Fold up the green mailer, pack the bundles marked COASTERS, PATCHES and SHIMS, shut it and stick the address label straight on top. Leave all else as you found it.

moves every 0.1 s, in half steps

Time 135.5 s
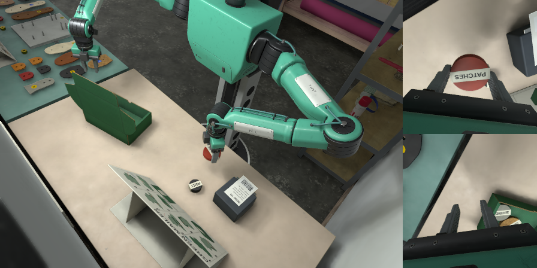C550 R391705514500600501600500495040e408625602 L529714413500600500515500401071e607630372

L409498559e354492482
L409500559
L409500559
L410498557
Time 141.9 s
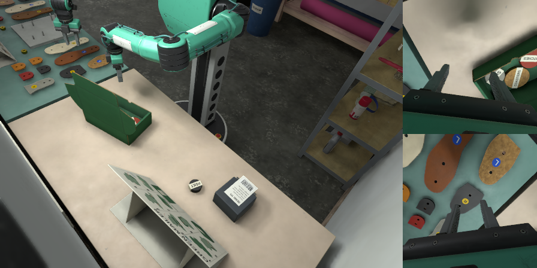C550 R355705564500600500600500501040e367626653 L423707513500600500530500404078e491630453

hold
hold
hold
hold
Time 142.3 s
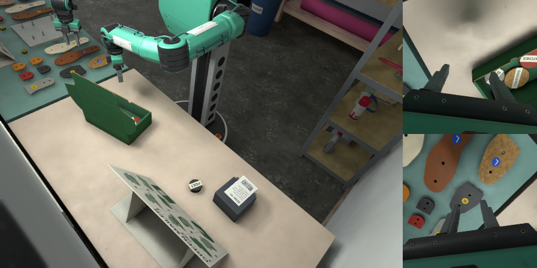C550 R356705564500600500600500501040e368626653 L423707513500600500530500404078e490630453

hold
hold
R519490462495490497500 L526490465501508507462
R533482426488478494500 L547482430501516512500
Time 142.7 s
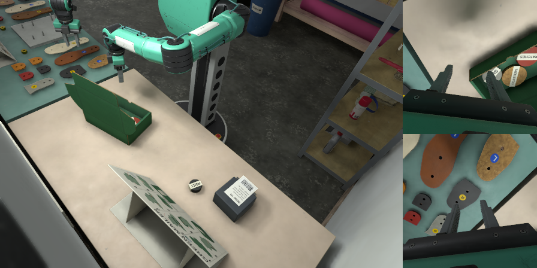C550 R357704559502600497600498507040e367625651 L426706508497600500526501403054e494630450

R543478408487474493500 L557478414502518516500
R544478407487474493500e483486430 L556478416502520516500e605490446
R541480410485476491500e484486431 L554478420501520514500e611488454
R538480412485476491500e487492431 L554478420501520514500e612494461
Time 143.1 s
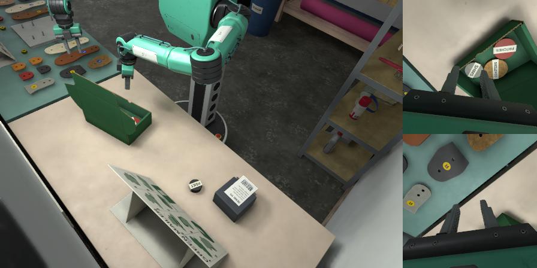C550 R366700538509599488596494526040e363622637 L438701490485599503511505401040e517628438

R537480415485476491500e490496432 L555478421503520513500e618500466
R541480412485474491500e491498431 L554478420503518513500e617504474
R541480410484474492500e493502427 L554478417501518514500e620506482
R541480410484476492500e496504427 L556478418502520516500e617508490
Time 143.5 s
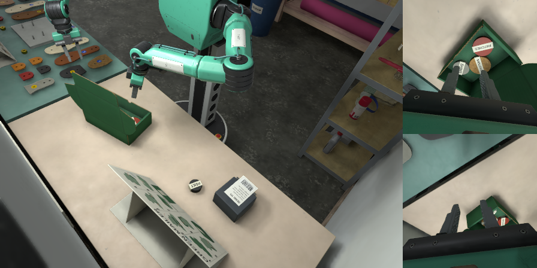C550 R373696521517597481590492542040e361622623 L448697474477597507498506400040e543628432

R539480411485476491500e498508426 L556478418502520516500e616510498
R539478411485474491500e501510423 L554478420501520514500e608510505
R535480414485474491500 L551480419501520514500e597512510
R524482420484476492500 L547480420501520514500e587512513
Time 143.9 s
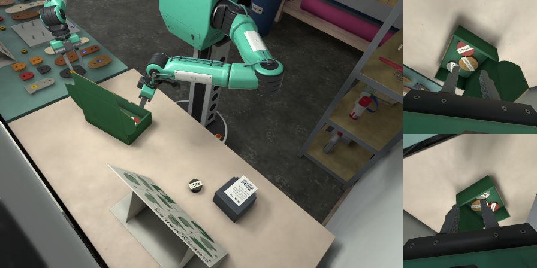C550 R381692502527593475580492560040e361623607 L459693456467594512482506402040e568630433

R510484426484474492500 L537480420502520516500
R499484430484472492500 L523480426502522519500
R486486437484472490500 L503484429502524519500
R476488443484472490500 L486486430500526520500
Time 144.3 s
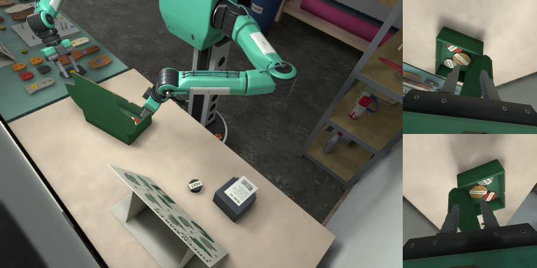C550 R381689486539588472566495575040e363629595 L464689439457588520465504406040e580633435

R467488447483472491500e514528443 L474486434502528522500
R466488453483472491500 L470486439502526522500
R482492474489484496500 L481490466500516513500
R496498495 L495496491499506506500
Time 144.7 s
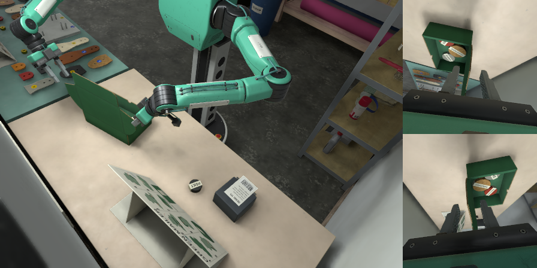C550 R375688476549582471551501586040e365634585 L459687426450582529449500414040e576637435

R501494504
hold
R500498503500500500500
hold
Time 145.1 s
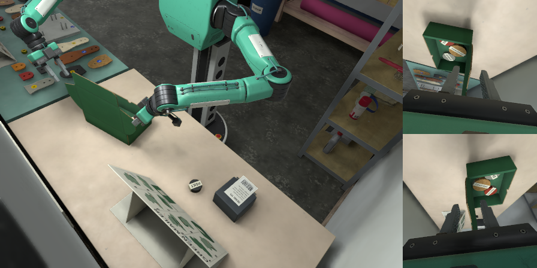C550 R374687476549582470551501586040e365634585 L459687426450581529449499414040e577637435

R501500502 L497500502
L497500505
hold
hold
hold
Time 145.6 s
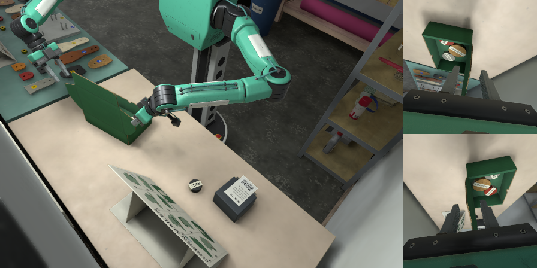C550 R375687476549582470551501586040e365634585 L458687427450582529449499414040e576637434

R511520494 L487518510e478498494
R521542488500502500500 L474538518e469508493
R526552487 L466548522e464518493
R526548487 L469546519
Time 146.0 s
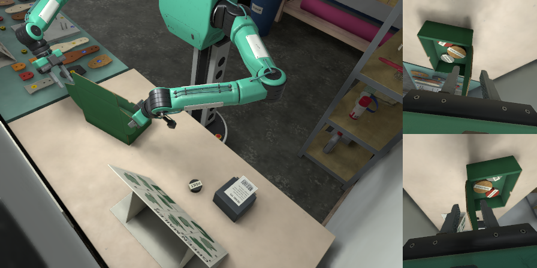C550 R378695474549582470552501586040e366637582 L454694429450582529449499414040e572639433

R518528494 L481526512
hold
hold
R500496503500500500484 L502496503500500500484
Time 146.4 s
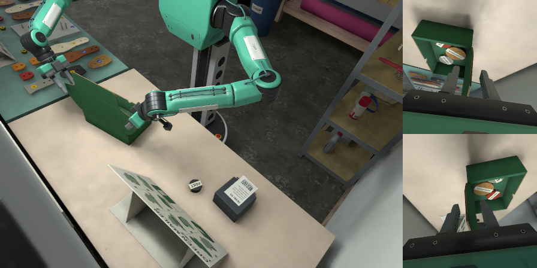C550 R380699473549582470552501586040e366639581 L451698431450582529449499414040e569640433

hold
hold
hold
hold
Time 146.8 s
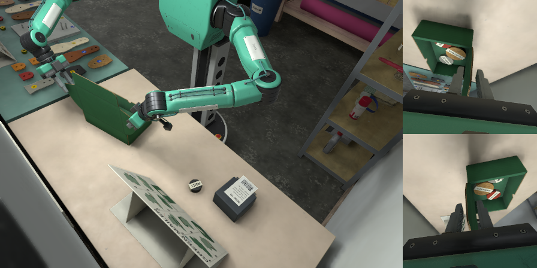C550 R380699473549582470552500586024e367640581 L451698431450582529449499414024e569640433

hold
R502498503498502501476 L501498502499500498476
hold
R501498504500500500500
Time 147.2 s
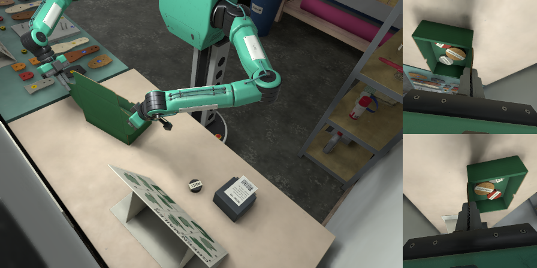C550 R380699473548582469552501585002e366639582 L451698431450582529449499414002e569640433

hold
R501498504500502500500 L501498504500496500500
R505498509498514501500 L505498509500484500500
R508500514496528501500 L507498515498472501500
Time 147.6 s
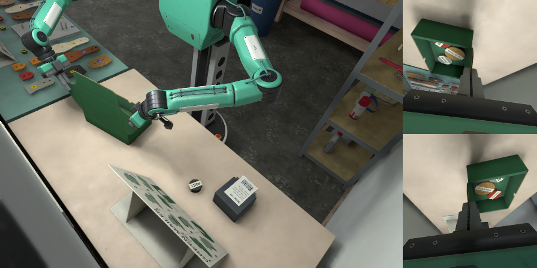C550 R380699473547582467556501583002e366639584 L452698431449582526454499411002e571640433

R511500517496534501500 L508498519498466501500
R514500517496536501500e487480538 L508500519498464501500
R514500515497534500500 L506500518498464501500e512488503
R514502515497536500500 L506500518498464501500e508482501
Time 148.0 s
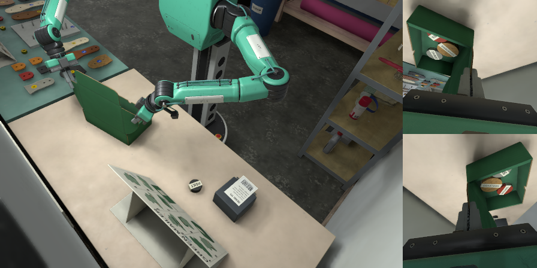C550 R383699476536582454575503566002e363634593 L453698435442581510478496402002e576638435

R513502513497536500500 L504500518498464501500
R514502515497536500500 L503502520498464501500
R513502513497536500500 L500502520501462502500
R514502512497536500500 L500502520501464502500
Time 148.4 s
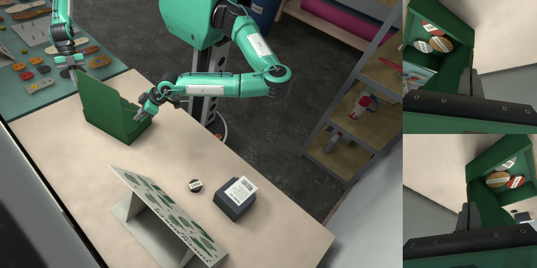C550 R386699478524580445589505546002e362628598 L454698438440580495501495400002e577636435

R513502510497536500500 L499502518501464502500
R513504510497536500500 L498502520501464502500
R515504509499536498500e506474485 L496502518501464502500
R515504509499536498500e505484486 L496502518501464502500
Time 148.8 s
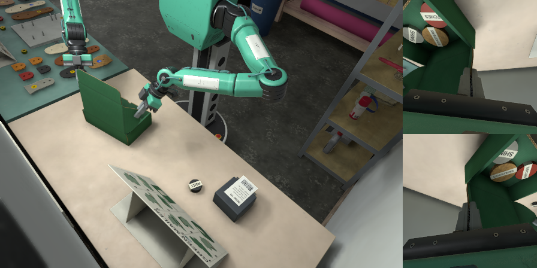C550 R390699480507578438598505518002e363621598 L453699442442578476532495405002e574639434

R515504506497536500500 L496502518501464502500
R515504506497536500500 L495502519501464502500
R515502503497536500500 L494500518501464502500
R514502502497536500500 L492500516501464504500e445512495
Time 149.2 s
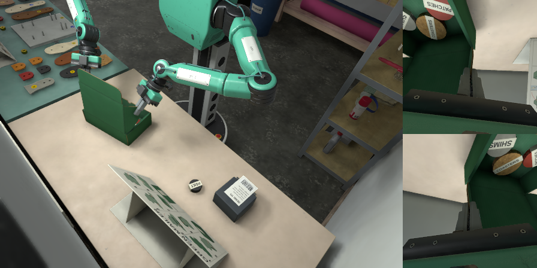C550 R393700481494577436600504495002e363624596 L452699445447576463553495415002e565643433

R516502500497536500500 L492500516501464504500e441508496
R514502499496536498500 L492500516501466504500
R514502499496536498500e509522463 L491500515501466504500
R514502499494536499500e511516459 L490500516499466506500
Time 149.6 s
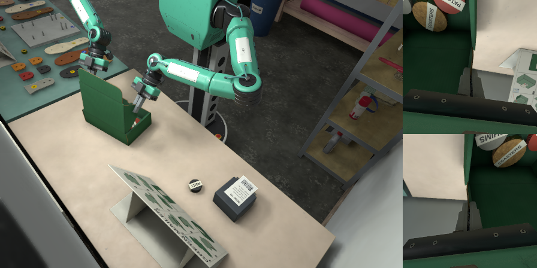C550 R397700480476575438594502466002e364629590 L450699449458575449576498435002e553645432

R515506503488532504500 L494506518493468508500
R517512509481528508500 L500510523485474514500
R518518516473518511500 L505516526478484517500
R516522520470510516500 L511520527474492518500
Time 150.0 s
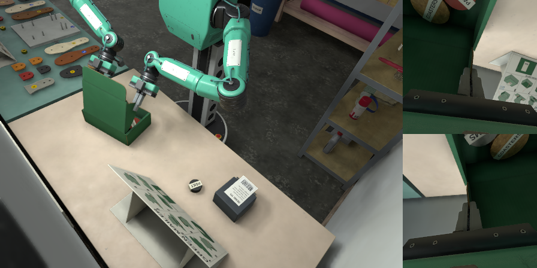C550 R400703482460565435585499448002e365638585 L449702453462564433587501451002e542652433

R514524525468502517500 L513524526471498518500e476534508
R511526524469498519500e501560514 L514526522468502517500
R510528520469496519500e503558513 L513528520467502516500
R511526517471498518500e506556508 L511528517471502515500
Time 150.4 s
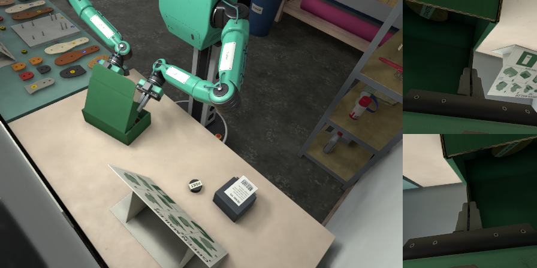C550 R402709486453541422586499448002e365651588 L452708457454541421587501450002e538660436

R507516512481498512500 L507518512482502509500
hold
L501500502500500500500
hold
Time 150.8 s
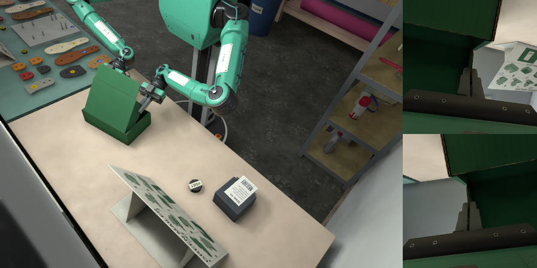C550 R403711488451532419586500449002e366655588 L453710458452532418586500450002e536663437

L501498502
R503496500499500498500
hold
R503498500499500498518
hold
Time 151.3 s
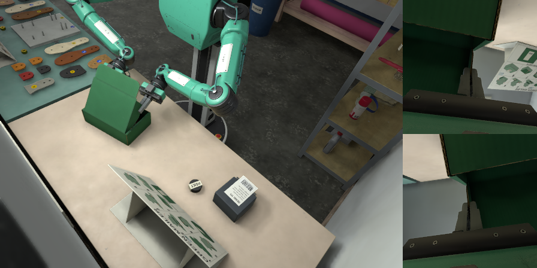C550 R403711487451532419586500448012e366656588 L453710458452533418586500450002e536663437

hold
hold
R508490519501500502500
R519476551504498502500
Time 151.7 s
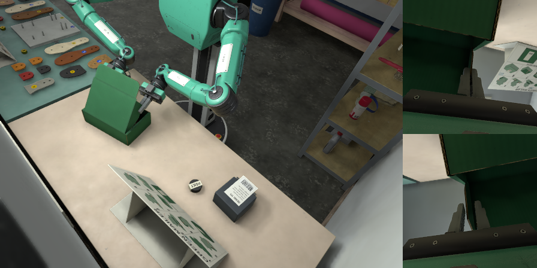C550 R404710489451533419586500449020e366656589 L453710458452533418586500450002e536663437

R516468559511494504510e485466532
R498466540522490508500
R485466520530486509500
R481468512533484510500
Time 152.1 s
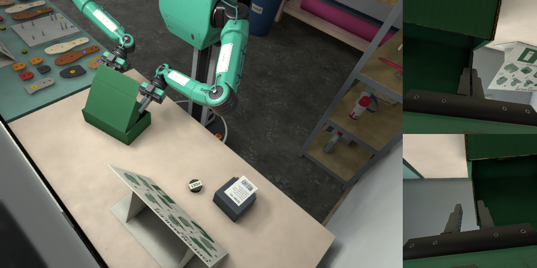C550 R405704497455540420588509454030e363645596 L453710458452533418586500450002e536663437

R479466512534484511500
R479466512533484513500e498414514
R477468510531484511500e501414514
R479468509533484510500
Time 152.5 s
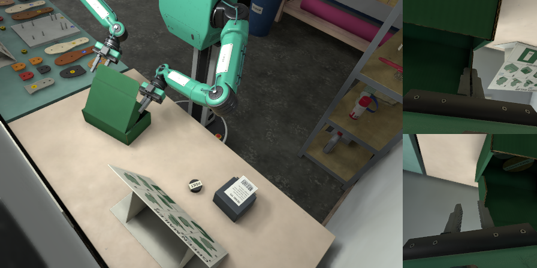C550 R400696500461557428592527472030e362627600 L453710458452533418586500450002e536663437

R482466506533484510500
R487466503532482508500
R492464499531482507523
R496464495531480507500
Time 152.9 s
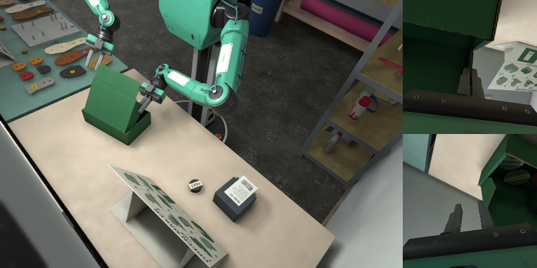C550 R396689500466571438592537492038e364610601 L453710458452533418586500450002e536663437

R500462490531478507500
R502462486529476505500
R505462483528476503500e519462482
R506462482530476502500e515474480
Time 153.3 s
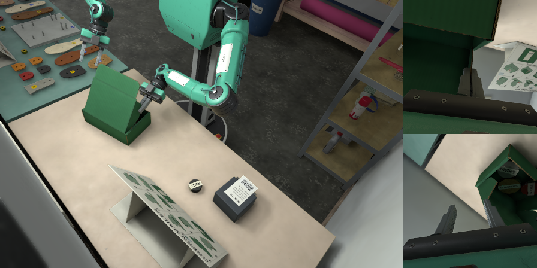C550 R396682497472581448591540514053e369597599 L453710458452533418586500450002e536663437

R508464484530474502500
R508466481527474502500
R512470480526474500500
R518474478524474499500
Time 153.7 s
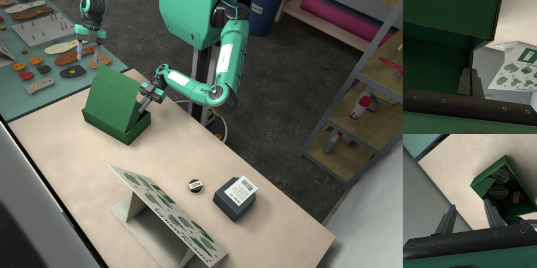C550 R398674492481591463584534542053e373592593 L453710458452533418586500450002e536663437

R521482476522472496500
R527490473519470492500
R531494471519470488500
R535498470515470486500e507524451
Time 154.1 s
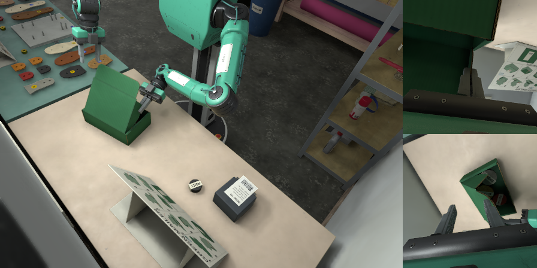C550 R404671486493596474574522563053e375594584 L453710458452533418586500450002e536663437

R538502468515468486500e507528451
R538504468515468486500e511532446
R540508466515470486500e514536440
R541512465513474487500e518536438
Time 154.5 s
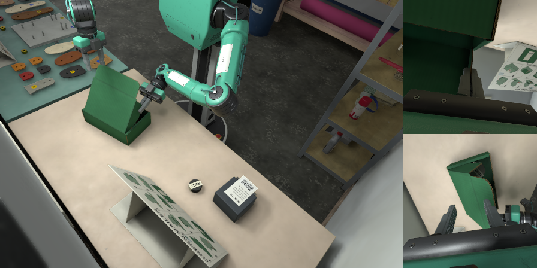C550 R412672478509599486559506581053e377600573 L453710458452533418586500450002e536663437

R544526463508480491500e522536437
R552548457503490495500e528538432
R546548464502496499500
R523524484
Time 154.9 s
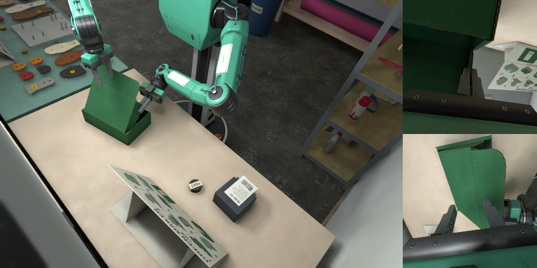C550 R422681469515599492551500586053e383606560 L453710458452533419586500449002e536663437

hold
hold
hold
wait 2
R497500502
